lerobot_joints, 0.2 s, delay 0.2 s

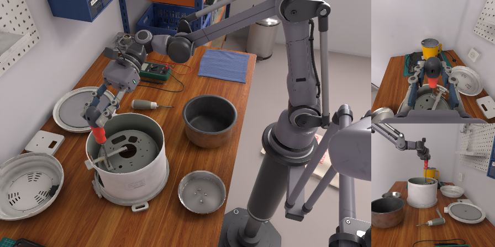R joints -1 20 123 70 76 95, 501 227 350, 22 92 -33, 97 -23 0, 34. Camera 162 634 868, 18 -64 -75, -96 -27 0
{"j1.pos": -1.1, "j2.pos": 20.0, "j3.pos": 122.8, "j4.pos": 70.3, "j5.pos": 76.1, "j6.pos": 94.7, "grip.pos": 32}

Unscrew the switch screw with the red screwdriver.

{"j1.pos": -1.2, "j2.pos": 20.8, "j3.pos": 124.1, "j4.pos": 70.1, "j5.pos": 76.3, "j6.pos": 95.0, "grip.pos": 0}
